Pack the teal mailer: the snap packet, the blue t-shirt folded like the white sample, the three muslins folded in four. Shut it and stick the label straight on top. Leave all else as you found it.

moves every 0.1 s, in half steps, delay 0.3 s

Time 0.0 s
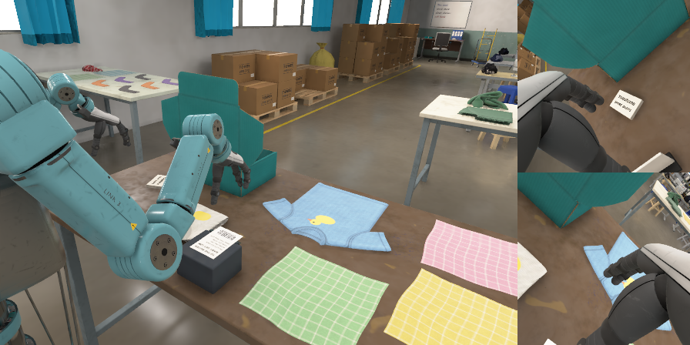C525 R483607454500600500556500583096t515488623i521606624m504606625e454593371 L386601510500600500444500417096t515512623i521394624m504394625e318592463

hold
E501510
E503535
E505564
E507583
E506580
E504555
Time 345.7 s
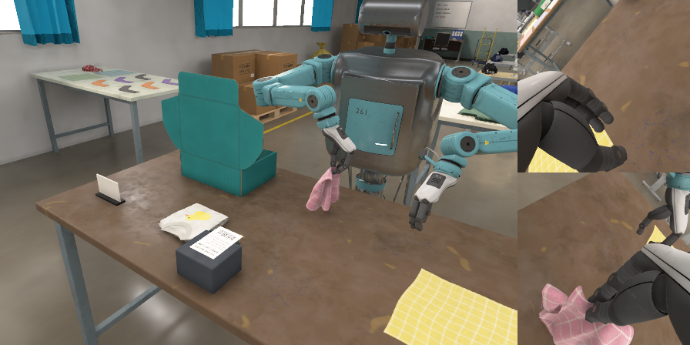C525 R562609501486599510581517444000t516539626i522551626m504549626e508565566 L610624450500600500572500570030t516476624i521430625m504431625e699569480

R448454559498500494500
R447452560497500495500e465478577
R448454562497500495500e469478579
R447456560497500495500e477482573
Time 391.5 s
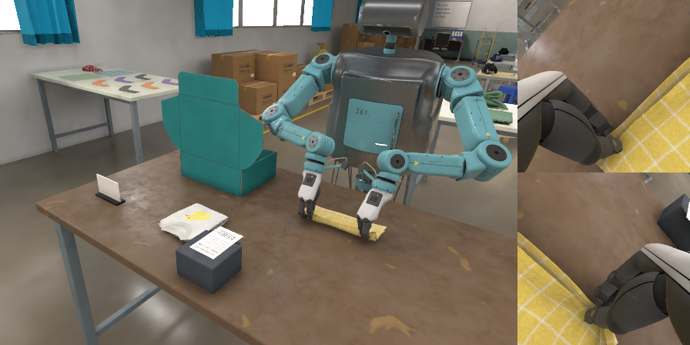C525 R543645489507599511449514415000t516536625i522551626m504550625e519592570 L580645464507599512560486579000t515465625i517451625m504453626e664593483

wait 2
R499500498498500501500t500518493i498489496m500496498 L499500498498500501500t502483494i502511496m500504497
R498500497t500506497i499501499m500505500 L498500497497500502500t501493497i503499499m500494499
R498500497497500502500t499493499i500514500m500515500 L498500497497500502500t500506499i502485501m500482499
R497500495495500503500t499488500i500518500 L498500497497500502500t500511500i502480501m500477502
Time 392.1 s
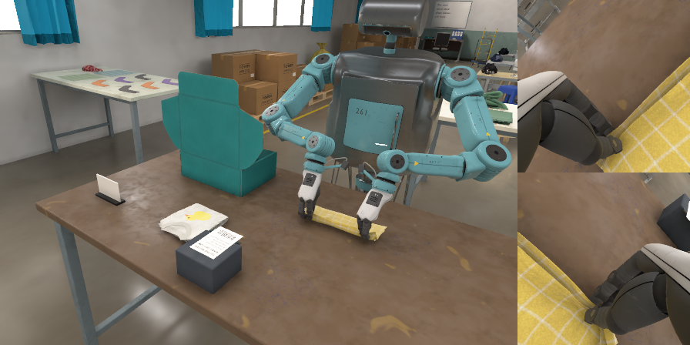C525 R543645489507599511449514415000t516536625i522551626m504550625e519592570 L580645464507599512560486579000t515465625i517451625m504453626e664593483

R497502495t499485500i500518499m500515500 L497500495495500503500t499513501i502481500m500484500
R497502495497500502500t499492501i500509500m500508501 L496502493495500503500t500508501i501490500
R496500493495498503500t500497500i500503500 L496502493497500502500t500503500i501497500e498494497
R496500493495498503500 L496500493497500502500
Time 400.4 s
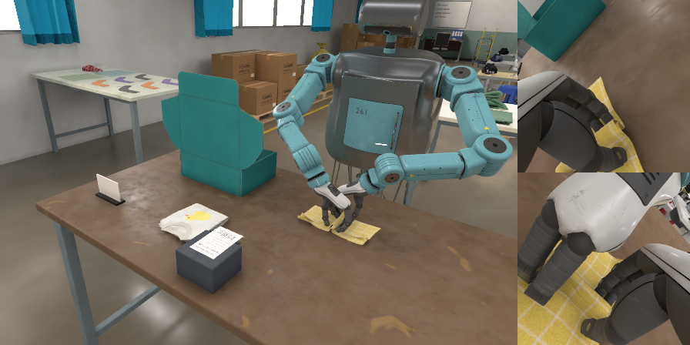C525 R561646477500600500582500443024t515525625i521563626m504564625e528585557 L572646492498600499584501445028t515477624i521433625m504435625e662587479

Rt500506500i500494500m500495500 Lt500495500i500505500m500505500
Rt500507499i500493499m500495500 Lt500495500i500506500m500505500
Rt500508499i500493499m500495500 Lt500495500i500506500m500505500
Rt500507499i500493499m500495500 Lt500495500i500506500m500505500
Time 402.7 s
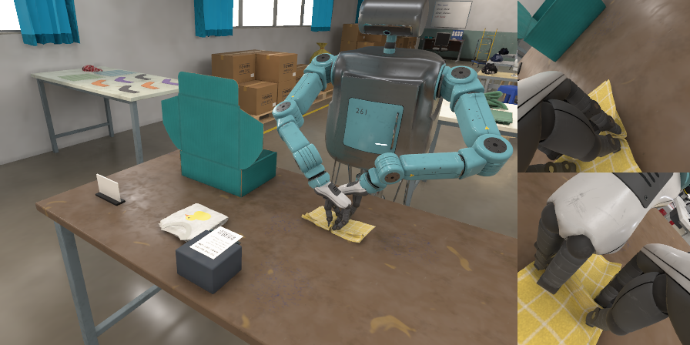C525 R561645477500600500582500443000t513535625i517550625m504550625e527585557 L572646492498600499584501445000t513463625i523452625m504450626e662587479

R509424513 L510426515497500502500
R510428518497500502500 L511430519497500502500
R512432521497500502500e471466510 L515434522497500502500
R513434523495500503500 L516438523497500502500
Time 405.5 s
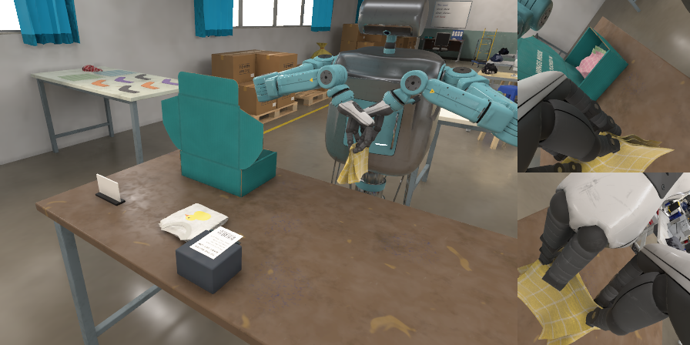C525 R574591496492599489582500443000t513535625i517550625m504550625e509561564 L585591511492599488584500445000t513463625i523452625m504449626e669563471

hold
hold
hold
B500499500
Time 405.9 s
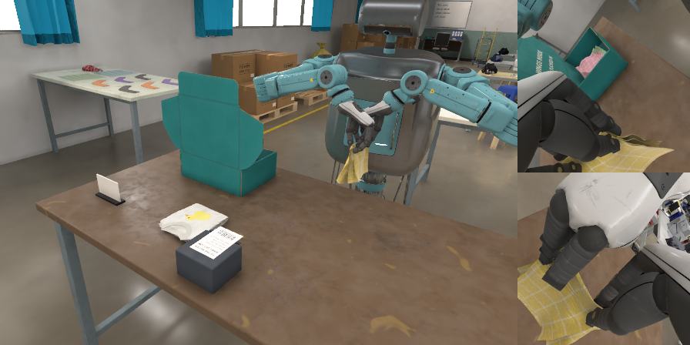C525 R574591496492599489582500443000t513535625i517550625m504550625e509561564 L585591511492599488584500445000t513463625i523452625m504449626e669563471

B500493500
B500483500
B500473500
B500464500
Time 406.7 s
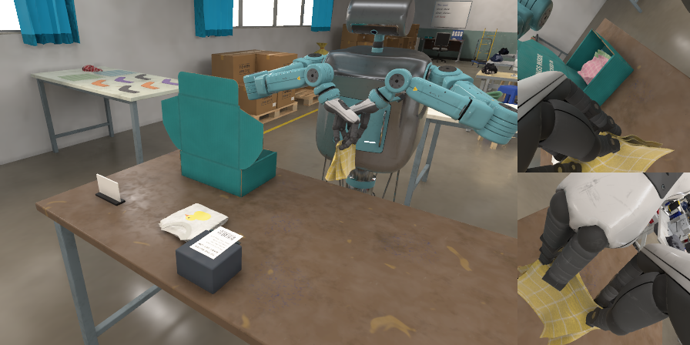C525 R563591504492599489582500443000t513535625i517550625m504550625e500561570 L574591518492599488584500445000t513463625i523452625m504449626e660563477

B500435500
B500433500
B500432500
B500432500
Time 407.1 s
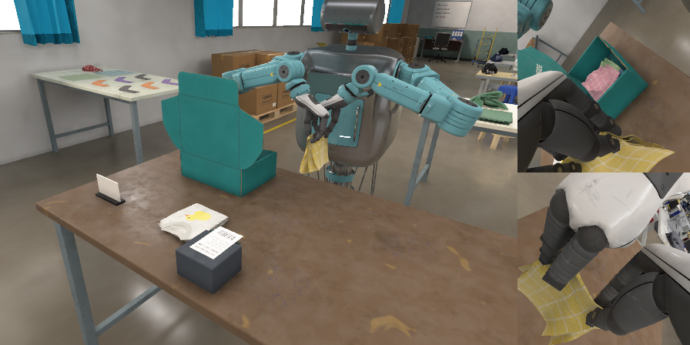C525 R542591518492599489582500443000t513535625i517550625m504550625e480561583 L553591532492599488584500445000t513463625i523452625m504449626e640563490

B500433500
B500437500
B500441500
B500446500
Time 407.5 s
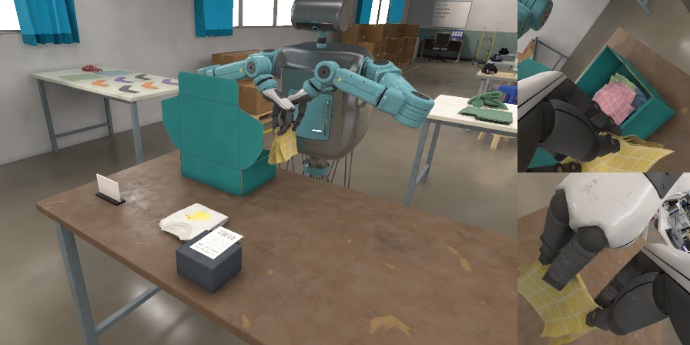C525 R517591535492599489582500443000t513535625i517550625m504550625e455561600 L528591549492599488584500445000t513463625i523452625m504449626e615563507

B500453500
B500460500
B500468500
B500477500
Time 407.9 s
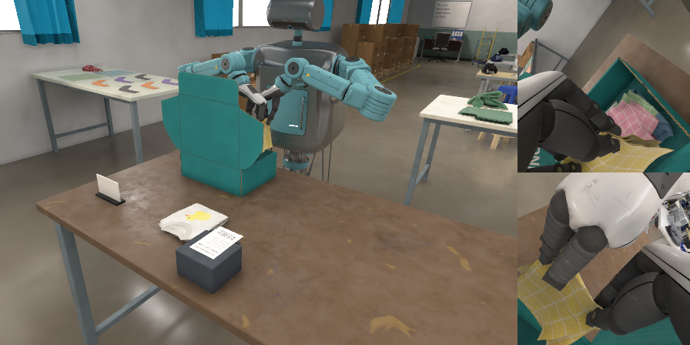C525 R496591549493599489582500443000t513535625i517550625m504550625e433561615 L506591564492599488584500445000t513463625i523452625m504449626e593563522

B500486500
hold
hold
R502500499 L502500499 B500500500
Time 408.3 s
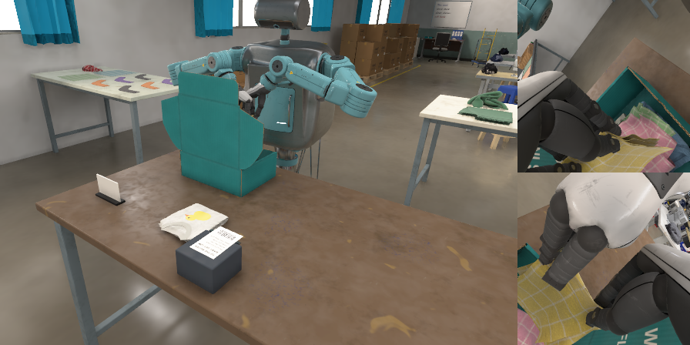C525 R485591556493599489582500443000t513535625i517550625m504550625e421561623 L496591571492599488584500445000t513463625i523452625m504449626e581563530

R500500500 L500500500
hold
hold
hold
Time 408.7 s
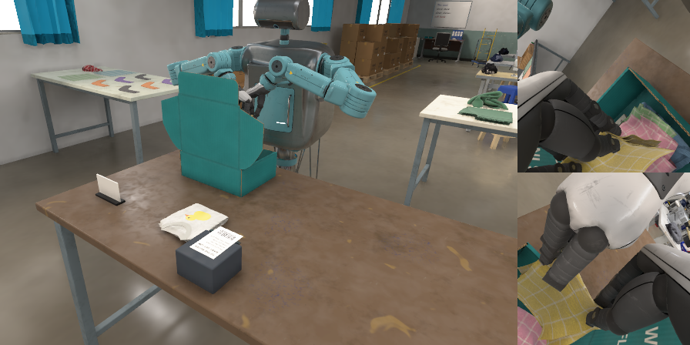C525 R485591556492599489582500443000t513535625i517550625m504550625e420561624 L496591571492599488584500445000t513463625i523452625m504449626e580563531

hold
hold
hold
hold
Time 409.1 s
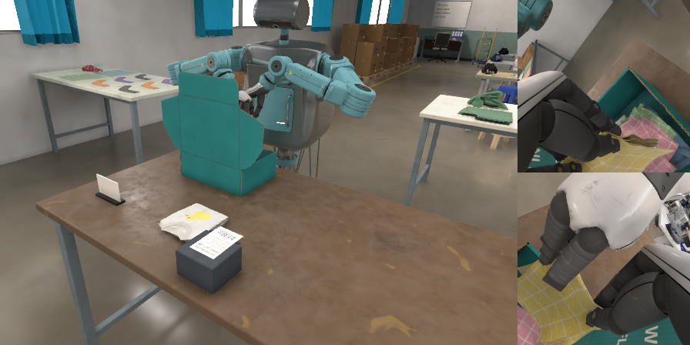C525 R485591557492599489582500443000t513535625i517550625m504550625e420561624 L495591571492599488584500445000t513463625i523452625m504449626e579563531

hold
hold
hold
hold
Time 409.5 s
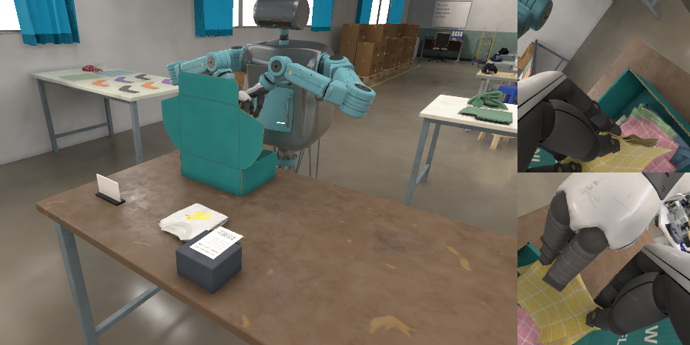C525 R484591557492599489582500443000t513535625i517550625m504550625e420561624 L495591571492599488584500445000t513463625i523452625m504449626e579563531

hold
hold
hold
hold
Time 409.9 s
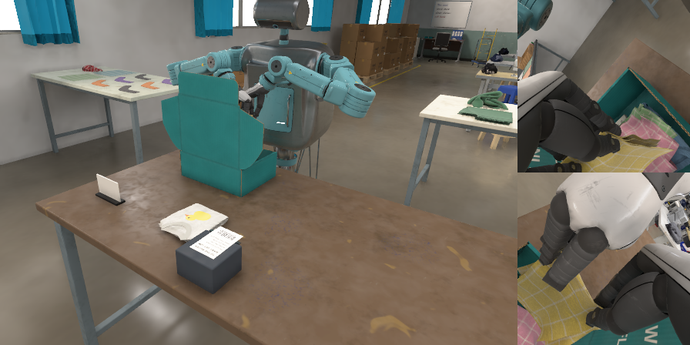C525 R484591557492599489582500443000t513535625i517550625m504550625e420561624 L495591571492599488584500445000t513463625i523452625m504449626e579563531

hold
hold
hold
hold
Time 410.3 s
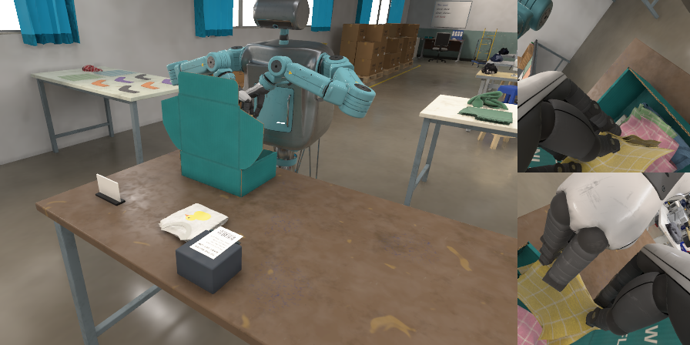C525 R484591557492599489582500443000t513535625i517550625m504550625e420561624 L495591571492599488584500445000t513463625i523452625m504449626e579563531

hold
R502526492499500498500 L503526493498500497500
R503554486495498496500 L505552487495500496500
R503568483493498497500 L505566482495500496500
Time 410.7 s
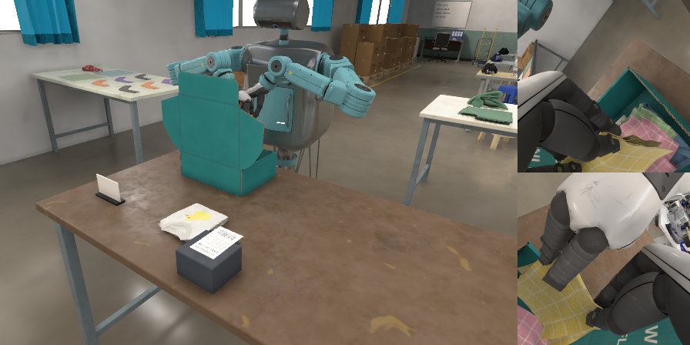C525 R484591557492599489582500443000t513535625i517550625m504550625e420561624 L495591571492599488584500445000t513463625i523452625m504449626e579563531

R503566483492500496500 L506566484494498494500
R500572490494498494500 L502574492494498494500
R493578500496498493500 L496578501494498494500
R481560511497500495500 L483560511497500495500
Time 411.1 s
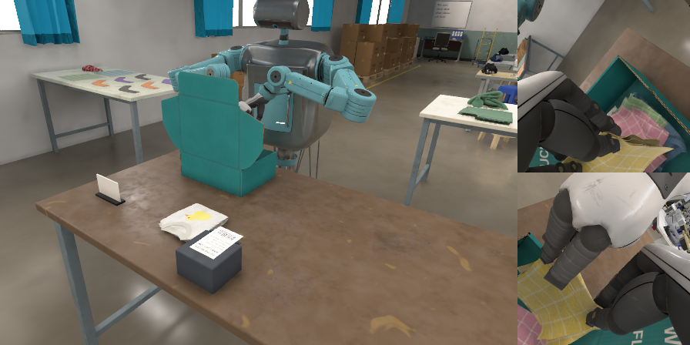C525 R485601554495599485583496444000t513535625i517550625m504550625e420567625 L496601568495599486584496445000t513463625i523452625m504449626e581567532

R472536519498500497500 L473536518498500497500
R469524521496500498500 L470524523498498497500
R469522521 L470522523
R467520520499498498500 L469522521498500497500
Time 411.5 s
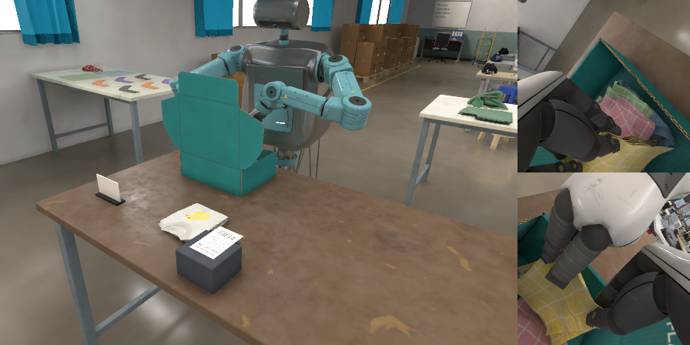C525 R483615554499598482583491445000t513535625i517550625m504550625e420576630 L494615569499598482584491446000t513463625i523452625m504449626e580574534

R467520520498498497500 L469522521
R467520520 L469522521499500498500
R469520519499500498500 L471522522497498499500
R471520517499500498500e485500532 L473522521496498498500
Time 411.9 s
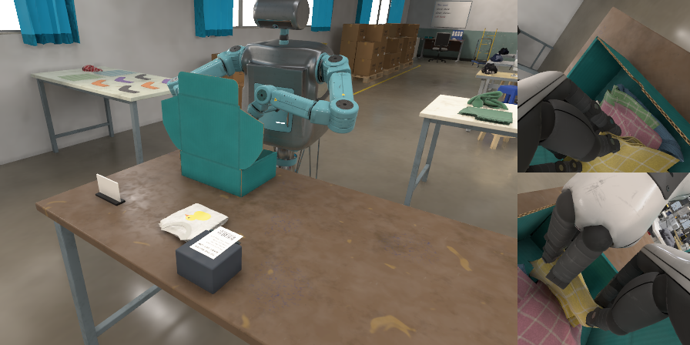C525 R477620559500598481583489446000t513535625i517550625m504550625e416579638 L488620573501598481584488447000t513463625i523452625m504449626e571577535

R471520517498500497500 L472522519
R471520517 L473522521499500498500
R473522518498500497500 L475522520499500498500
R474520515 L475520517498500497500
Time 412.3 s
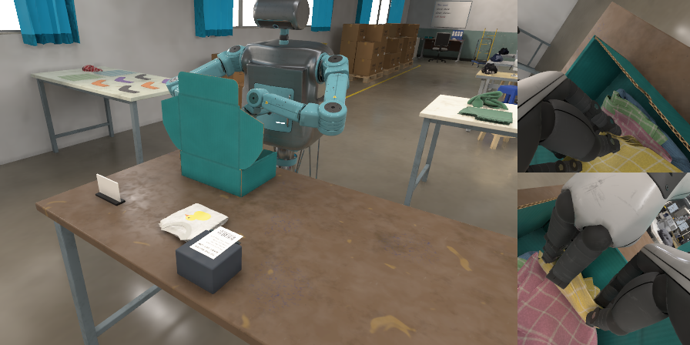C525 R471624563502598479583487446000t513535625i517550625m504550625e413581645 L482624577503598479584486448000t513463625i523452625m504449626e562580537

R476520514499498498500 L476522518
R477520513499498498500 L478522517499500498500
R482520512498500497500 L483520514499498498500
R487512506 L488512508
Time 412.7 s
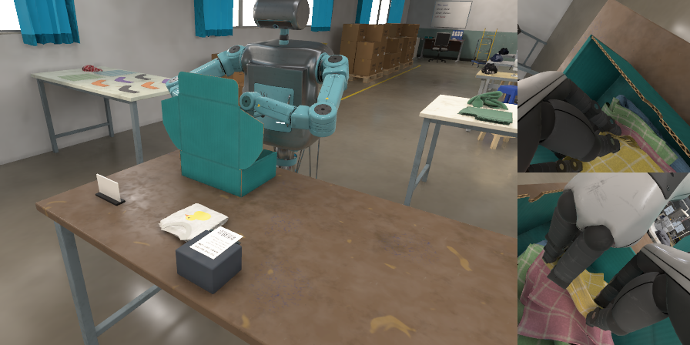C525 R465629566504598478583485446000t513535625i517550625m504550625e411582651 L476629581505597478584484448000t513463625i523452625m504449626e555582540

hold
hold
L501500502
hold
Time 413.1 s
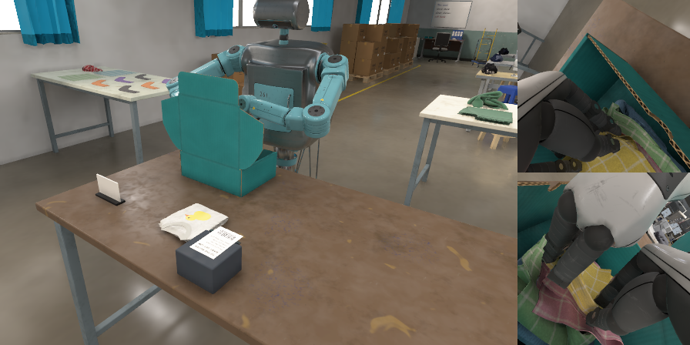C525 R462632569506597477583483446000t513535625i517550625m504550625e411584656 L473632583506597478584483448000t513463625i523452625m504449626e551584543

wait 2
R497498499502500503500t503519494i503488496m500497498 L498500501502502503500t504482494i497509496m500506497
R496498501504500507500t502509496i503497498m500504499 L497500502503502505500t503492497i499499499m500498498e507498496
R497498502506500508500t501497498i503512500m500513500 L496498505504502507500t503505499i499487501m500488500
R497498502506502508500t500492499i500517500m500515500 L495498503506500508500t503510500i500482501m500486500
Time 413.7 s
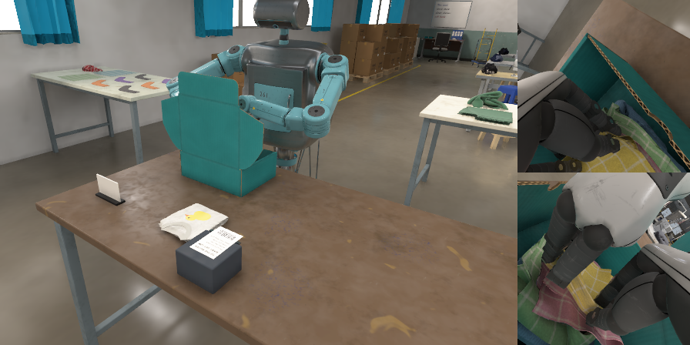C525 R462632569506597478583483446000t514535625i517550625m504550625e411584656 L473632583506597478584483448000t513463625i522452625m504449626e551584543

R495498503506502508500t500491500i500519500m500514501 L495498503506500508500t503512500i500481500m500485500
R497498502506502508500i500512500m500507501 L496500501504502509500t501508500i500489499m500493499
R497498502506500508500t500497500i500504500 L495500503504502509500t500503500i500497500m500497500
R495498503504500507500 L495500503506502508500
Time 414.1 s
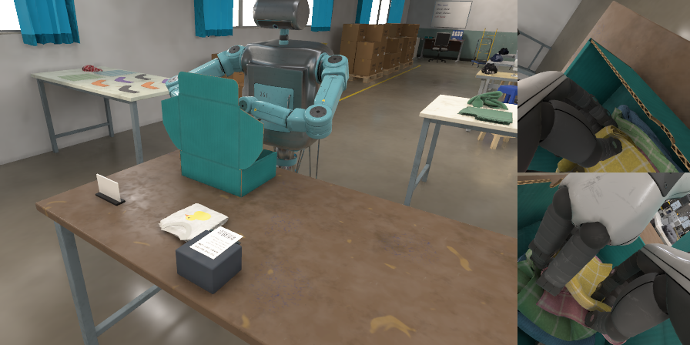C525 R461632569500598481583490445015t515531624i521560625m504563625e410582654 L472632584500598482584490447015t515469624i521439626m504438626e553585542

R491500508504502507500i500499500 L490498507504502507500i500501500
R486500512504502507500 L485498510504500507500
R483498511504502507500 L483498511504500507500
R483498511504502507500 L483498511504502507500
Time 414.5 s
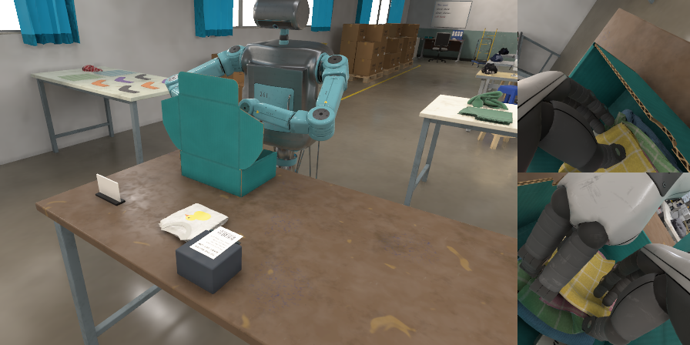C525 R459632570494599485583497444026t515527624i521568625m504567626e410581653 L471632585494599485584497445026t515474624i521433626m504433626e555586542

R483498511504500507500 L482498512504502507500
R483494511503500505500 L483496511503502505500
R491476508 L493476507501500502500
R501456504499500496500 L502456503498498497500
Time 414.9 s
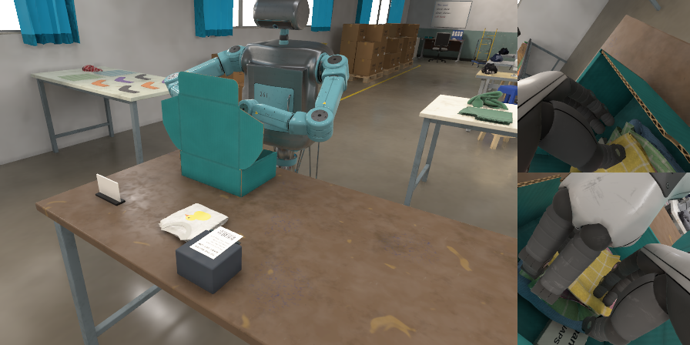C525 R456632573489599488582502443026t515526624i521567625m504567626e409579654 L467632587489599488583502445026t515474624i521433625m504433626e554588544

R507444503498498494500 L505444504497498495500
R505444504497500495500 L508444502497500495500
R502450511498504497500e489474512 L526450492498496497500
R500454517499506498500 L544454480499492498500
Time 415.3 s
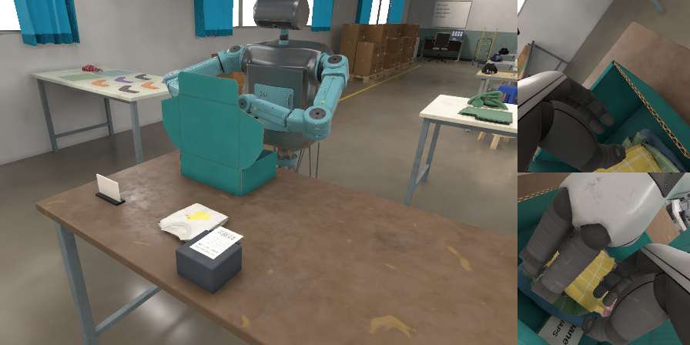C525 R455625574489599489582502443026t515526624i521567625m504567626e408576655 L466625589489599488583502445026t515474624i521433625m504433626e552586544

R498458523500508500500 L553456471500492500500
R497458524500508500500 L553458471502492499500
R496458522500508500500 L551458472501492497500
R496458522500510500500 L553460471499490498500
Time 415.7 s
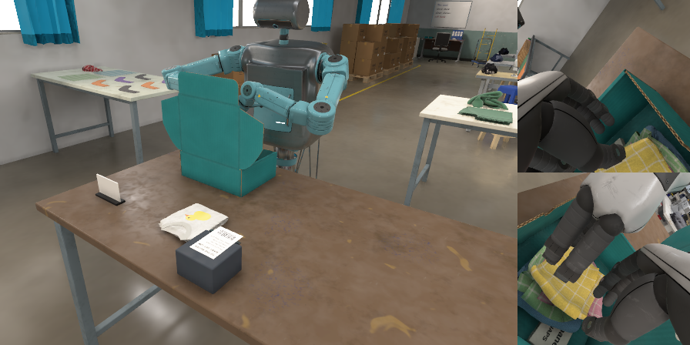C525 R455615577491599487581500441026t515526624i521567625m504567626e406571658 L472615586491599486585500448026t515474624i521433625m504433626e554581540

R491468526502514499500 L556468462500486500500
R485478527502518499500 L559478455500482500500
R481484530500520500500 L560484450500480500500
R481484530500520500500 L561486447500480500500e583478494
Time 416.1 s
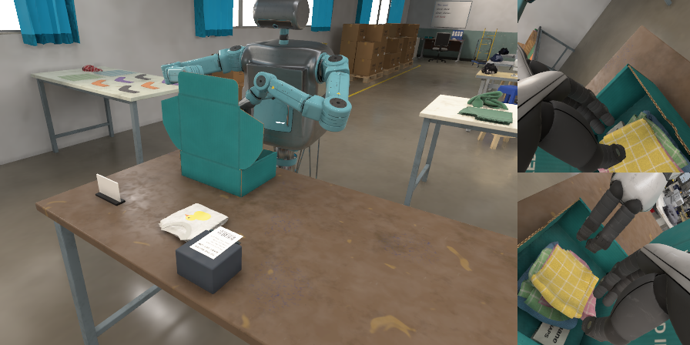C525 R454606582490599488576500435026t515526624i521567625m504567626e404567662 L484606580493599486589500454026t515474624i521433625m504433626e564576535

R481484530500520500500 L561484447501480497500e583474497
R480484528500522500500 L559484448501478497500e579474502
R481484530500522500500 L559484448500478500500
R481484530500520500500 L559484448500480500500
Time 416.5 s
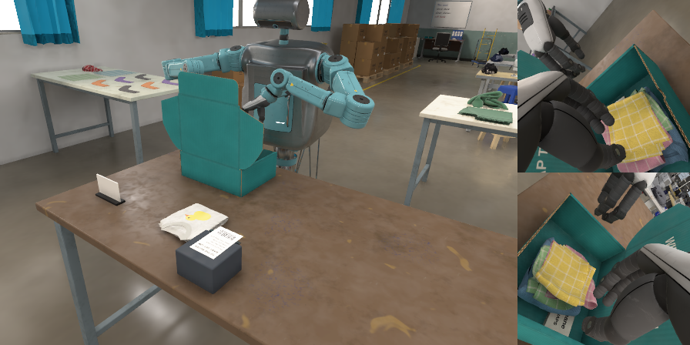C525 R450602588488599490566500425026t515526624i521567625m504567626e402564670 L497602569494599485595501467026t515474624i521433625m504433626e581572533

R481484530500520500500 L561484447499480498500
R482486527500520500500 L557486452499480498500
R488490518 L536490471500488500500
L512496489
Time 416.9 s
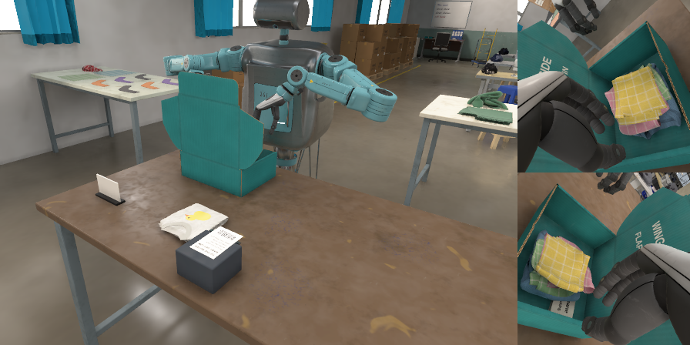C525 R446599595487599491553499415026t515526624i521567625m504567626e402561679 L510599558497599485598500482026t515474624i521433625m504433626e599567535

hold
hold
hold
hold
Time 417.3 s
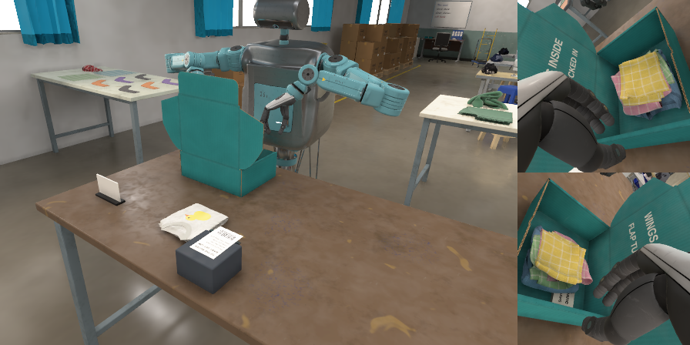C525 R444597598486599492547499412026t515526624i521567625m504567626e402559684 L516597553498599485599500490026t515474624i521433625m504433626e609563539

hold
R500500500
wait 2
L499500498
R499500498 L498500497 B499500500
R497500495 L497500495 B497500500
R496500493 L497500495 B496500500
